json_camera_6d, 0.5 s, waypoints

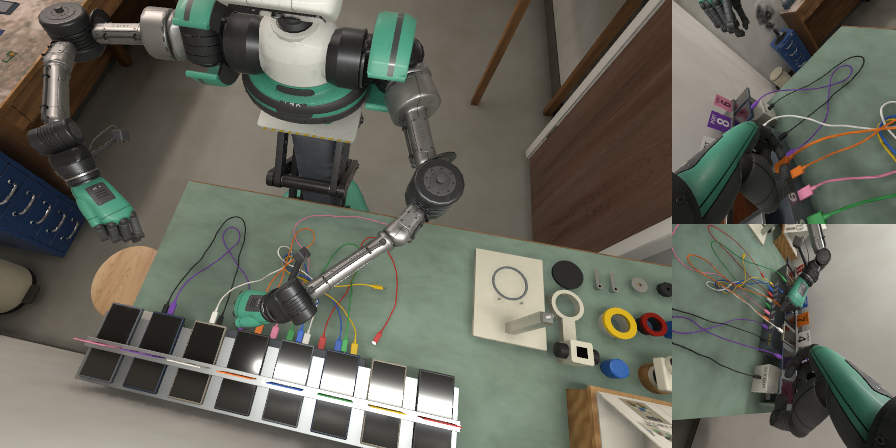R -453 23 734, -22 67 71, 80 54 -26, 15, tips 17 26 106, 18 68 108, 6 43 74, -10 40 66, -22 39 60. L -172 203 778, -2 52 86, 98 19 -9, 1, tips 18 -35 105, 19 -57 108, 7 -45 63, -10 -43 56, -22 -42 51. Base. Camera 909, 0 -42 -91
{"right": {"position": [-0.453, 0.023, 0.734], "rotation": [0.555, -0.512, 0.655, 0.802, 0.538, -0.259], "gripper": 0.015, "thumb": [0.017, 0.026, 0.106], "index": [0.018, 0.068, 0.108], "middle": [0.006, 0.043, 0.074], "ring": [-0.010, 0.040, 0.066], "little": [-0.022, 0.039, 0.060]}, "left": {"position": [-0.172, 0.203, 0.778], "rotation": [0.213, -0.835, 0.508, 0.977, 0.192, -0.094], "gripper": 0.001, "thumb": [0.018, -0.035, 0.105], "index": [0.019, -0.057, 0.108], "middle": [0.007, -0.045, 0.063], "ring": [-0.010, -0.043, 0.056], "little": [-0.022, -0.042, 0.051]}, "base": [0.000, 0.000, 0.000]}

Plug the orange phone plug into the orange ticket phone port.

{"right": {"position": [-0.453, 0.023, 0.734], "rotation": [0.555, -0.512, 0.655, 0.802, 0.538, -0.260], "gripper": 0.015, "thumb": [0.018, 0.026, 0.106], "index": [0.018, 0.068, 0.108], "middle": [0.006, 0.044, 0.074], "ring": [-0.010, 0.040, 0.065], "little": [-0.021, 0.039, 0.059]}, "left": {"position": [-0.174, 0.214, 0.779], "rotation": [0.211, -0.832, 0.514, 0.977, 0.191, -0.093], "gripper": 0.000, "thumb": [0.019, -0.045, 0.101], "index": [0.021, -0.046, 0.101], "middle": [0.007, -0.045, 0.063], "ring": [-0.010, -0.043, 0.056], "little": [-0.021, -0.041, 0.052]}, "base": [0.000, 0.000, 0.000]}
